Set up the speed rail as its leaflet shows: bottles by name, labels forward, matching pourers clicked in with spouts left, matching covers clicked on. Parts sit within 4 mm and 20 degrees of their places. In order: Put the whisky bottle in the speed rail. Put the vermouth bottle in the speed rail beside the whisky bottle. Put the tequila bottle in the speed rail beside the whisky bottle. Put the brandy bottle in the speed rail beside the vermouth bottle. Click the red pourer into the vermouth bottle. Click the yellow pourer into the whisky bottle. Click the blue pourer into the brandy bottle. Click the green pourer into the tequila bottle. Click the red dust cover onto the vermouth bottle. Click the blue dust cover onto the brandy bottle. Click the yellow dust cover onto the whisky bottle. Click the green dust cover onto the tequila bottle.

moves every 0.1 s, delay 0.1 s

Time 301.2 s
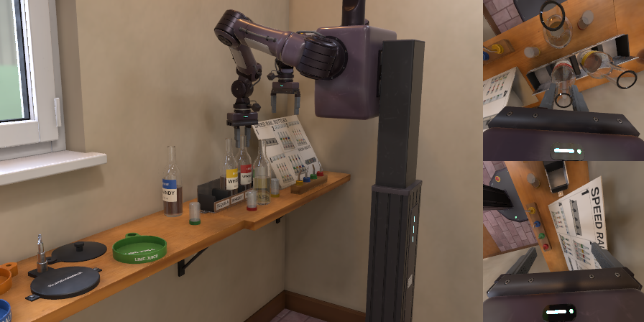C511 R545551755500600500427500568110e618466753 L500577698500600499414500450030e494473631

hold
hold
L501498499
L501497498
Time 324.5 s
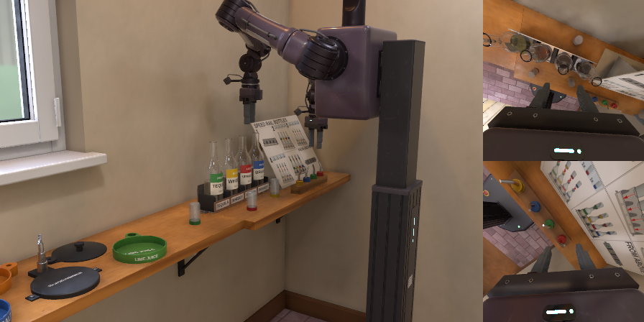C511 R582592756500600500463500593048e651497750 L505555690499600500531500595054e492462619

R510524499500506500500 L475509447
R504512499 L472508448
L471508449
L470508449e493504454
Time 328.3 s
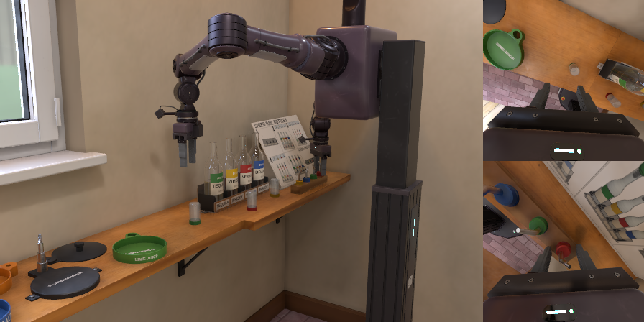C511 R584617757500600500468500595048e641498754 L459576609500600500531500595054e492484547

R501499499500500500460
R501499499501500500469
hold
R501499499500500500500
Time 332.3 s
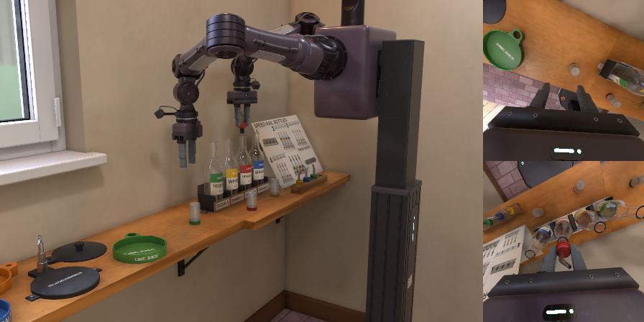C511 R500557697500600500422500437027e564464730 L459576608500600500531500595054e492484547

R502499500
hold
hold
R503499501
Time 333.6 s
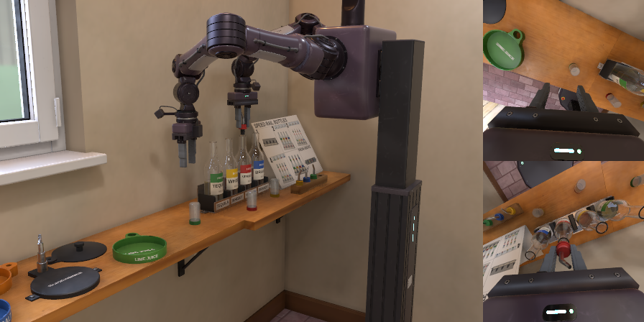C511 R501559697500600500422500438027e564465731 L459576608500600500531500595054e492484546

R501511500
R502511500
R502510500
R502508500
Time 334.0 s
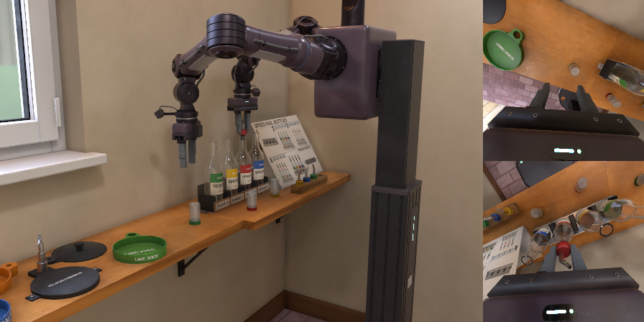C511 R501564697500600500422500438027e563468731 L459576608500600500531500595054e492484546

R502507501
R502508501
R502509501
R502508501
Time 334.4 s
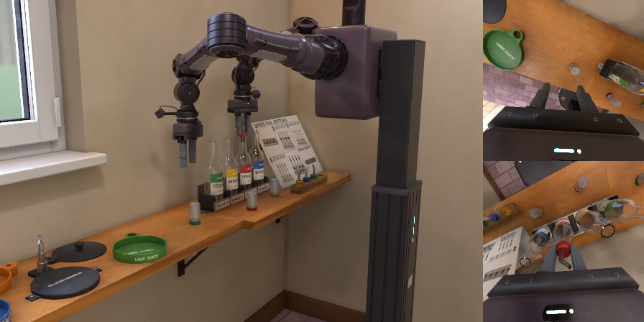C511 R501565697500600500422500438027e562468731 L459576608500600500531500595054e492483547

R502503501
R502497501
R502496501
hold
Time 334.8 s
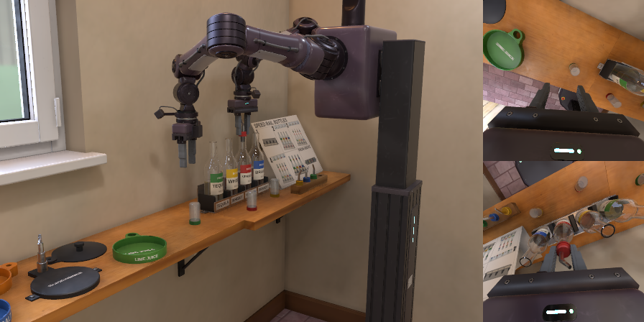C511 R501565698500600500422500438027e563468731 L458576608500600500531500595054e492484547

hold
hold
hold
hold
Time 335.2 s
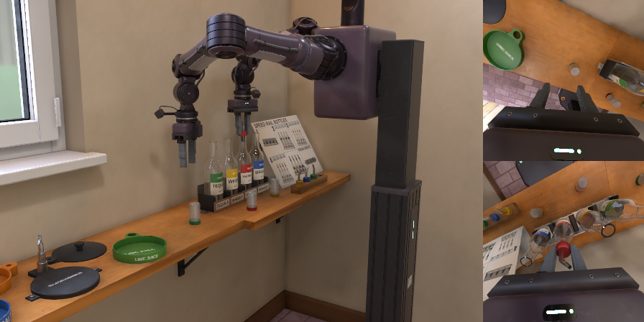C511 R501565698500600500422500438027e563468731 L459576608500600500531500595054e492484546

R501499501500500500510
R501500501500500500521
R502500501
hold
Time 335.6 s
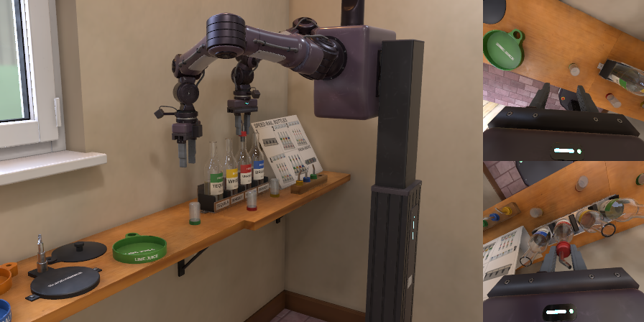C511 R501565698500600500422500438035e562468731 L459576608500600500531500595054e492484546

hold
R502498500500501500500
R502486500500504500500
R502472500500510500500
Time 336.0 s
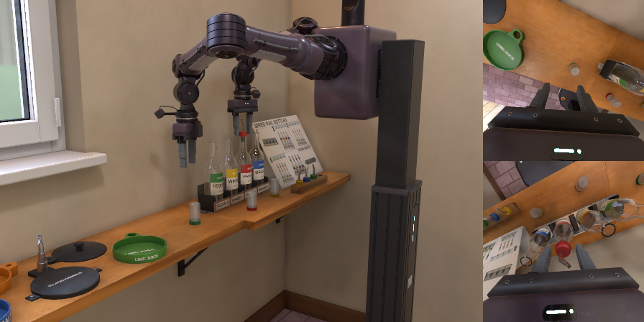C511 R501564698500600500421500439048e563467731 L459576608500600500531500595054e492484546

R503458501500520500500e509475492
R504449501500528500500e514465488
R509455502500526500500e516470491
R516470504500521500500e517479498
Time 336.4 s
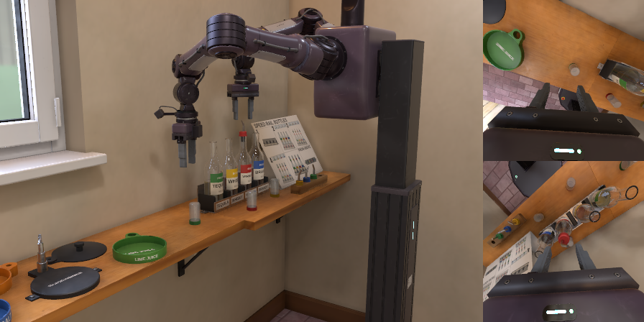C511 R502545698500600501406500467048e570455728 L459576608500600500531500595054e492484546

R523491508500520500500e518489507 L501499501
R529509511499522500500e518501516
R535527513499527500500
R540539514500531500500
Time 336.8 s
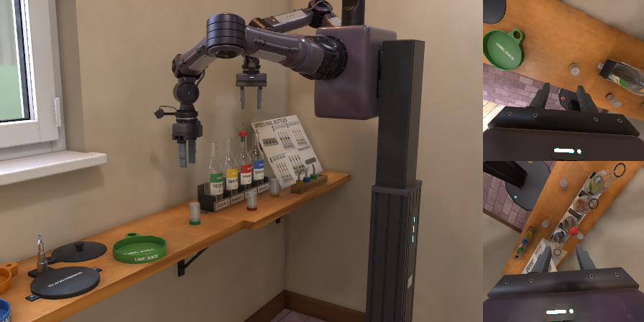C511 R512544702500600500400500500048e579455736 L459576608500600500531500595054e492484547

R542545513500527500500
R542545512500519500500
R543545512500510500500
R544544513
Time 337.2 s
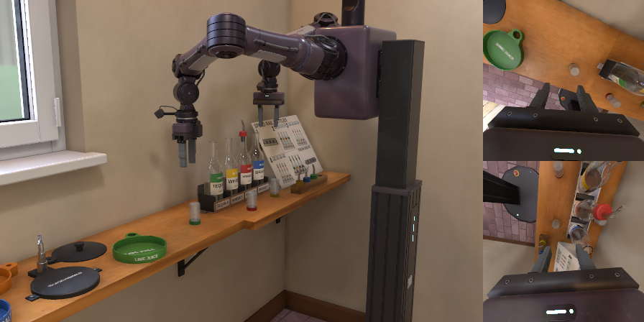C511 R530564708500600500406500535048e588467748 L459576608500600500531500595054e492484546

R544544513
R544543513e526532518
R541544512e530544518
R537543511e530545514
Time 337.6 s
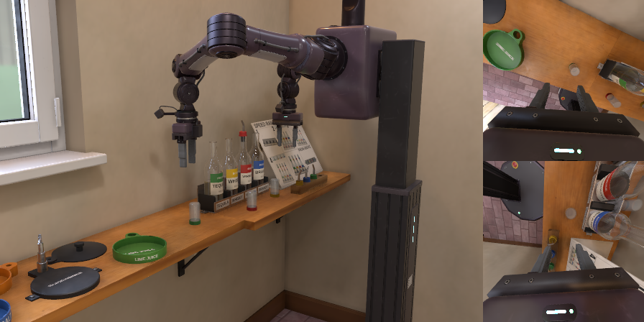C511 R549583713500600500407500536048e600482756 L459576608500600500531500595054e492484547

R526537508e519535507
R513528504e509526503
R505515501e504518502
Re500506501
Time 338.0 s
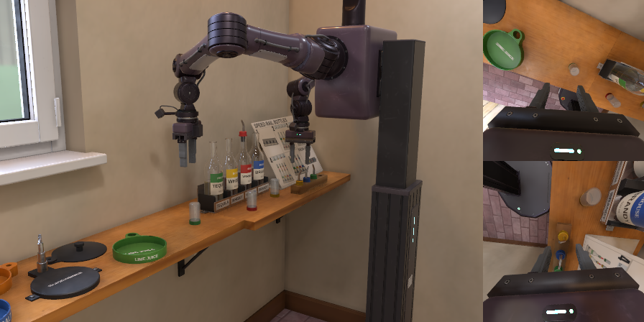C511 R558599716500600500407500536048e607494759 L459576609500600500531500595054e492484547

hold
hold
R501500500
hold
R501505500
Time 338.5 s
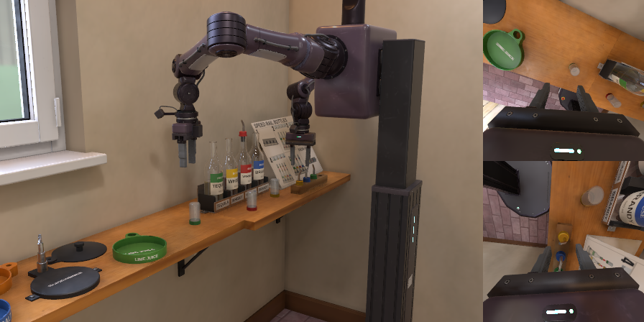C511 R558599716500600500407500536048e607494759 L459576608500600500531500595054e492483547

R500513499
R500523499
R501533500
R501534500e492523497
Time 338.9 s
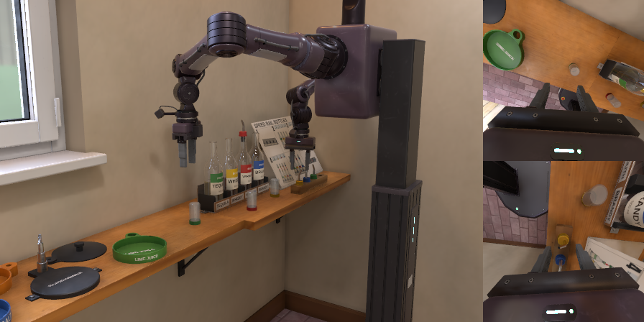C511 R557606716500600500407500536048e604499758 L459576608500600500531500595054e492483547

R501526500e496521497
R501515500
hold
R501501499
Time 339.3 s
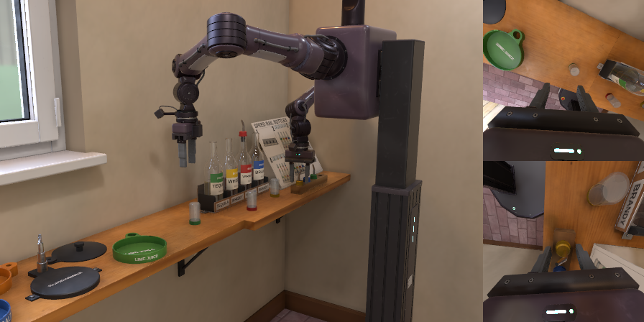C511 R558617716500600500407500536048e603505758 L459576609500600500531500595054e492483547

hold
R501500500500500500460
R501499500500500500460
R501499500500500500460
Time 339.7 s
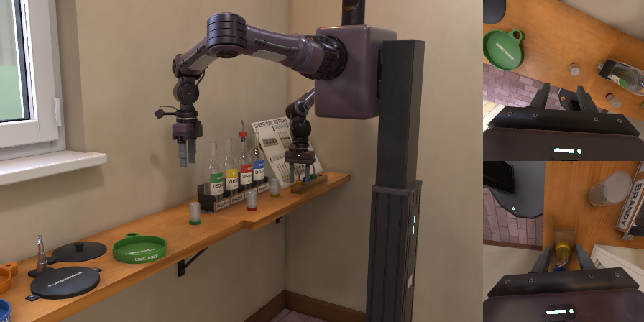C511 R558617716500600500407500536048e603505758 L459576608500600500531500595054e492483547

hold
R501500500500500500463
hold
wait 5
R501487500
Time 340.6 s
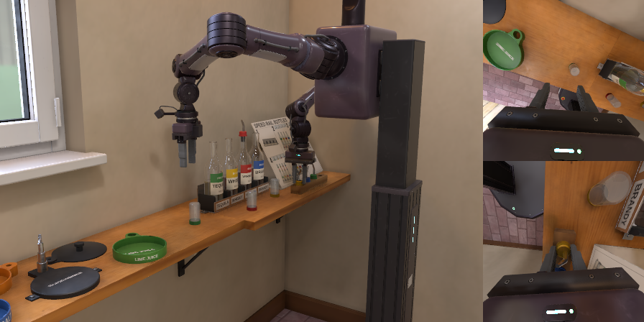C511 R557617716500600500407500536027e603505758 L459576608500600500531500595054e492483547

R500474499
R495464495500503500500
R488459489500508500500
R477458482500515499500e472483496
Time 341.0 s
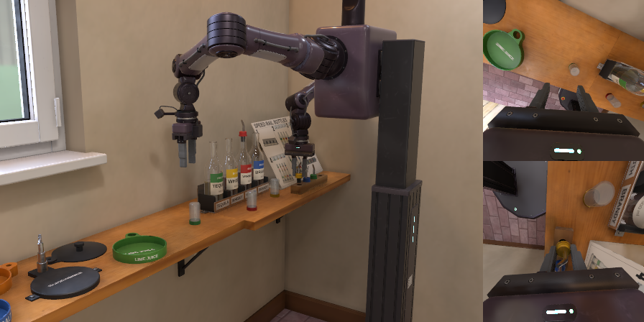C511 R556604714499600500408499539027e603499758 L459576609500600500531500595054e492483547

R468460475500521499500
R463462471500525499500e452478486
R461465470500526500500e451469481
R460466471500525500500e454464476
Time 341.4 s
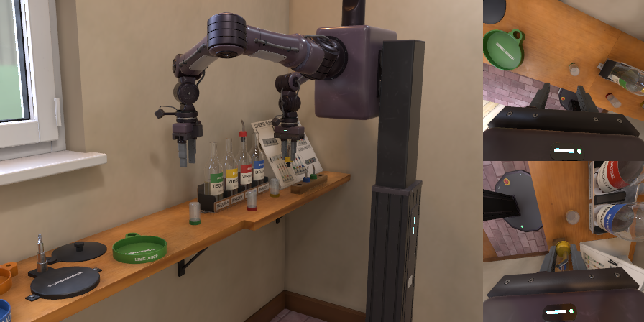C511 R541587703500600500426500567027e584489752 L459576608500600500531500595054e492484547

R459467472500525500500e458466472
R457469475500525500500e463469469
R456470478499525501500e468476468
R454471479499525501500e471479467
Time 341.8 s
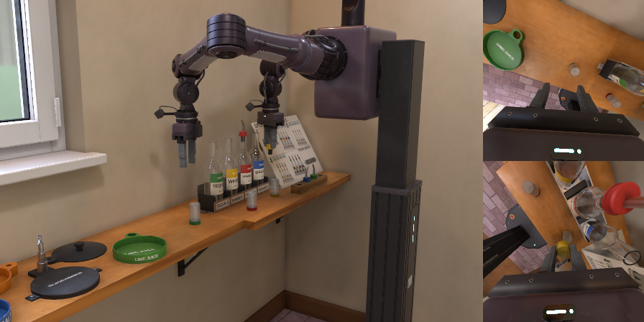C511 R522573691501600501456500590027e568475739 L459576608500600500531500595054e492484547

R452472481500525500500e471482464
R451473482500525500500e473486462
R453474483500523501500e476487460
R461477486500516501500e480490463
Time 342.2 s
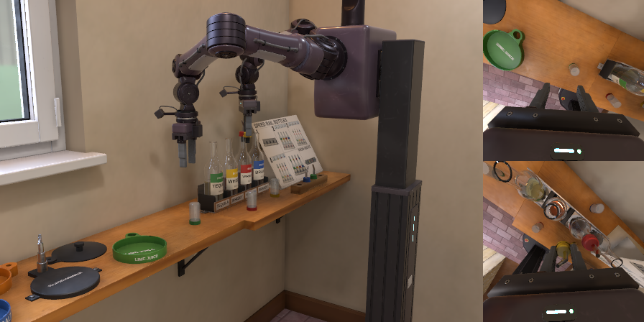C511 R500561683501600500493500600027e556468722 L459576608500600500531500595054e492484547

R470483489500509501500
R483494494500504501500
R493503498
R499504501
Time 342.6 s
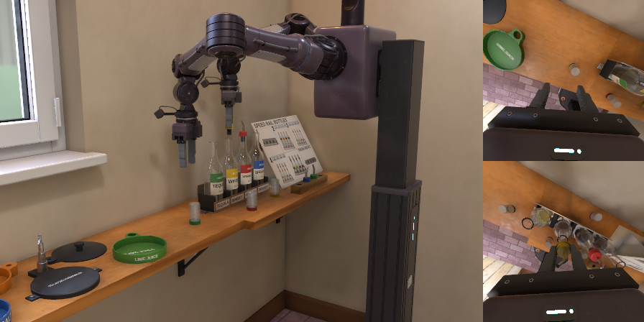C511 R488556678501600500506500600027e551467714 L459576608500600500531500595054e492483547

R501502501
hold
hold
hold
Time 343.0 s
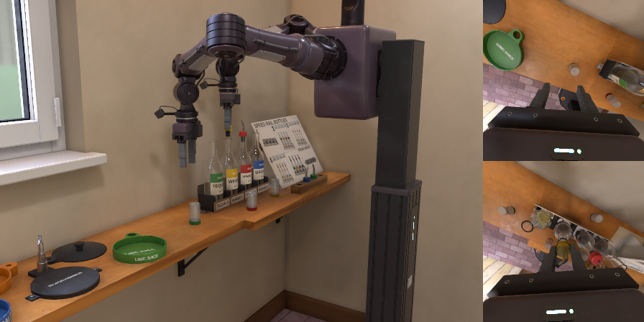C511 R488557679500600500506500600027e551468714 L459576608500600500531500595054e492483547

hold
R504502500500503500500
R505506499500505500500
R504509499500504500500
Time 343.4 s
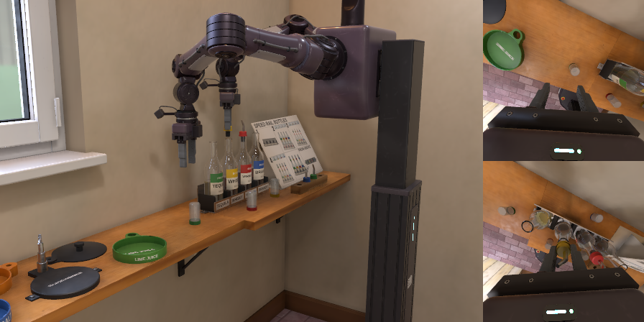C511 R488558678500600500508500600027e551469714 L459576608500600500531500595054e492483547

R502511499
R501512500
R502511500
R502509500
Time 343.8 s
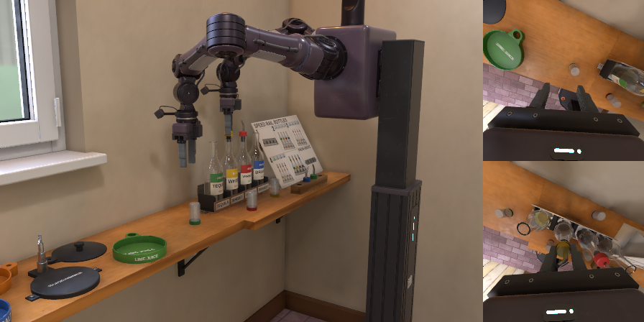C511 R488563678501600500511500599027e550472715 L459576608500600500531500595054e492483547

R502508500
R502507500
R502508500
hold
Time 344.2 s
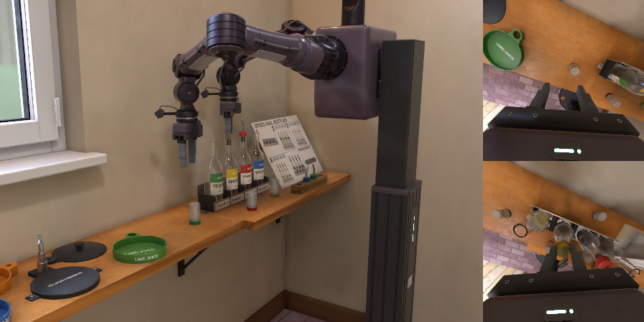C511 R488565678500600500511500599027e549473714 L459576608500600500531500595054e492483547

hold
R502502500
R502497500
R502496500
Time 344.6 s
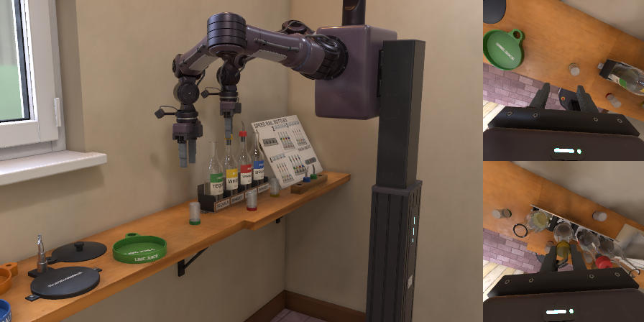C511 R488565678500600500511500599027e550473715 L459576608500600500531500595054e492483547

hold
hold
R503496500
hold
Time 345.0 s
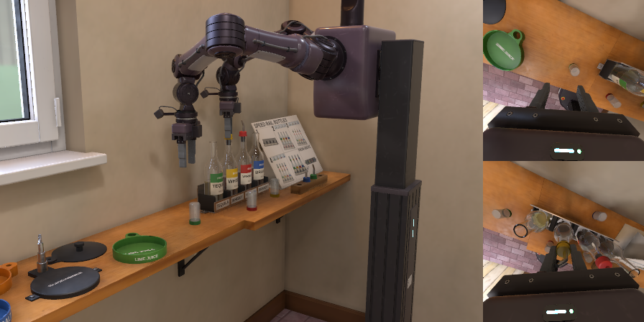C511 R488565678500600500511500599027e550472715 L459576608500600500531500595054e492484546

hold
R501499500500500500510
R501500500500500500521
hold
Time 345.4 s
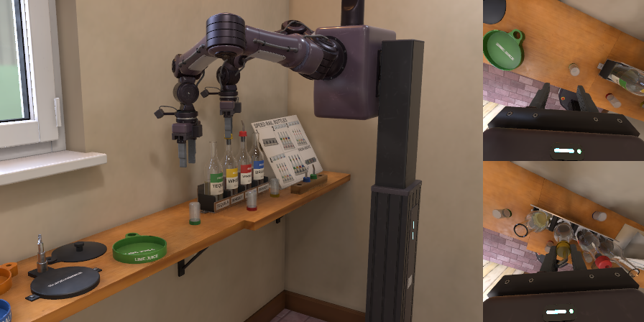C511 R488565678500600500511500599027e550473715 L459576608500600500531500595054e492483547

R502499501
hold
hold
hold
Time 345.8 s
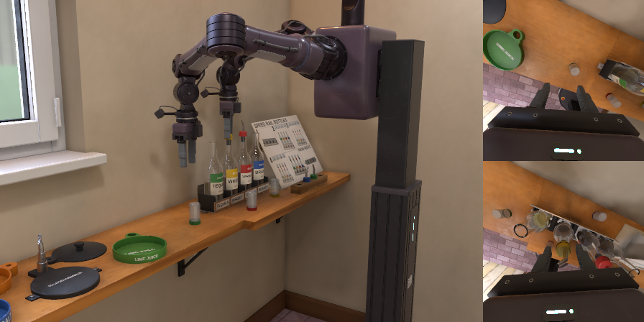C511 R488565678500600500511500599048e550472715 L459576608500600500531500595054e492483547

R502498500
R502488500e501492495
R503478500
R507479501
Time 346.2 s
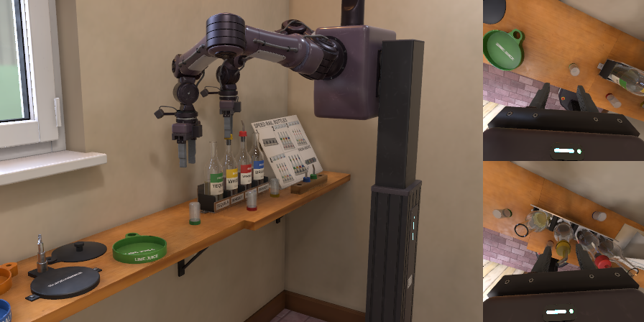C511 R488561678500600500511500599048e551469714 L459576608500600500531500595054e492484547

R513485502
R526494505
R539503508500501500500
R548510515
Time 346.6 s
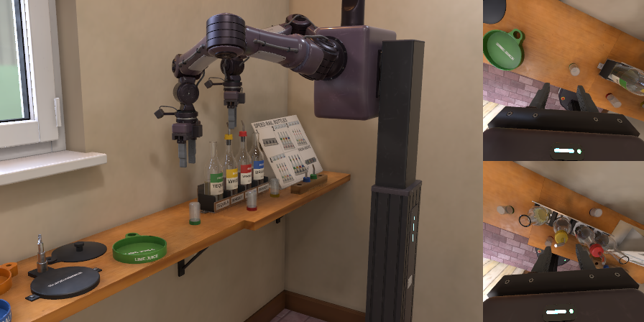C511 R496557679500600500511500599048e557467723 L459576608500600500531500595054e492484547

R552515522500501500500e527504536
R550519527500502499500e530506536
R547521530e531509533
R545523533500501500500e534511532
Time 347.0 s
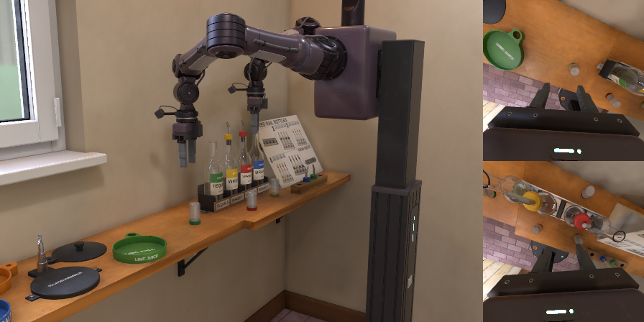C511 R517564690500600500513500599048e570470739 L459576609500600500531500595054e492484547

R543523534500502500500e537512530
R543523535e539514527
R544523535500501500500e543514524
R544523534500501500500e546512521
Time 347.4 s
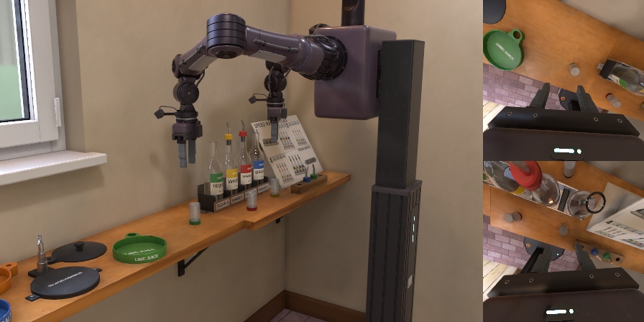C511 R536574705500600500515500599048e589475752 L459576608500600500531500595054e492484547

R544524534500502500500
R543524533e552525515
R543524532500501500500e555529510
R539526530500501500500e554529505
